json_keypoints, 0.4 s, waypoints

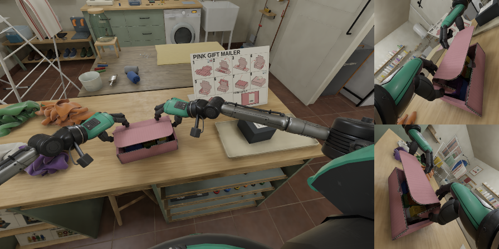R 526 -89 123, 36 29 -89, 53 72 45, 46, tips 15 17 124, 24 78 125, 6 78 125, -10 40 66, -21 39 60. L 529 86 122, 36 -30 -88, -51 73 -46, 47, tips 15 -16 124, 24 -79 125, 6 -78 126, -10 -41 66, -21 -39 59. Base. Head -19 46. Camera 87 -26 572, 64 -23 -73, -32 -95 1
{"right": {"points": [482.3, -124.1, 229.4, 508.4, -113.2, 108.2, 543.4, -65.5, 138.1], "thumb": [15.4, 16.8, 124.4], "index": [23.7, 78.4, 125.3], "middle": [5.8, 78.0, 125.1], "ring": [-9.7, 40.2, 66.4], "little": [-20.8, 39.4, 59.6]}, "left": {"points": [485.1, 122.7, 228.3, 511.6, 110.7, 107.2, 545.5, 62.2, 137.7], "thumb": [15.2, -16.5, 123.9], "index": [23.8, -78.5, 125.3], "middle": [5.8, -77.5, 125.6], "ring": [-10.4, -40.8, 65.6], "little": [-21.3, -39.2, 59.3]}, "base": [0.0, 0.0, 0.000], "head": [-0.328, 0.798]}

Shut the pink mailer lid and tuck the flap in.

{"right": {"points": [477.6, -135.2, 223.0, 507.1, -123.4, 102.8, 540.5, -76.6, 133.2], "thumb": [15.4, 16.6, 124.4], "index": [23.7, 75.5, 124.8], "ring": [-9.8, 41.0, 66.0], "little": [-20.5, 39.4, 59.6]}, "left": {"points": [482.1, 133.7, 222.3, 511.4, 120.8, 102.3, 543.4, 74.3, 132.2], "thumb": [15.6, -17.0, 124.9], "index": [23.9, -75.5, 125.6], "middle": [5.8, -77.3, 125.5], "little": [-20.9, -39.3, 59.4]}, "base": [-0.1, -0.1, 0.000], "head": [-0.327, 0.798]}
